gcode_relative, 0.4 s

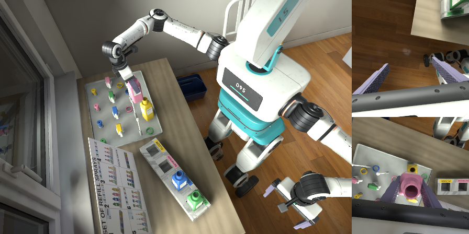R 427 -402 284, -20 2 -98, 13 99 -1, 54. L 300 410 253, 0 0 -100, 0 -100 0, 128. Base. Camera 717 356 1168, -32 -46 -83, -80 60 -2

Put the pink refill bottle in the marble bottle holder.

T1 G91 G1 X38.4 Y86.0 Z-1.5 A0.2 B0.3 C2.3 S43.7
